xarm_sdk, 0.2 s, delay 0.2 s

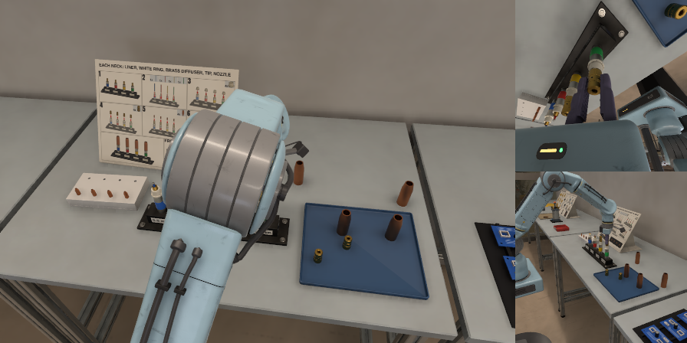R 563 -143 145, -1 0 -100, -69 -73 0, 17. Base. Camera 48 -173 717, 71 6 -70, 6 -100 -3
arm.set_servo_cartesian([562.8, -143.3, 145.1, 179.9, 0.3, -43.5])
arm.set_gripper_position(200)
base.move(0.0, 0.0, 0.0)

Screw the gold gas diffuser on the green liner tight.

arm.set_servo_cartesian([561.4, -138.6, 144.1, 179.9, 0.3, -80.0])
arm.set_gripper_position(0)
